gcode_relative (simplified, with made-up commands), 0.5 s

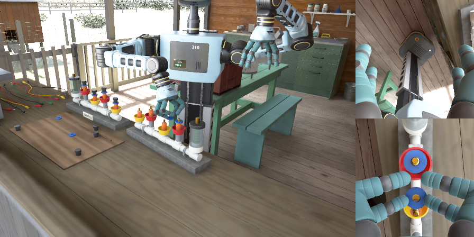R 483 53 1034, 22 41 -89, 88 -48 -1, 10, tips 19 -12 106, 19 14 106, -19 19 109, -19 -16 109. L 349 341 1254, 0 0 -100, 64 -77 0, 112, tips 19 66 131, 19 -66 131, -19 -66 131, -19 66 131. Base. Camera 1413 355 1465, -88 -27 -40, -31 95 3

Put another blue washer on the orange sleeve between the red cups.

T1 G91 G1 X-10.0 Y-17.5 Z-2.7 A0.0 B0.0 C0.0 S9.7
T2 G91 G1 X0.1 Y0.3 Z-0.1
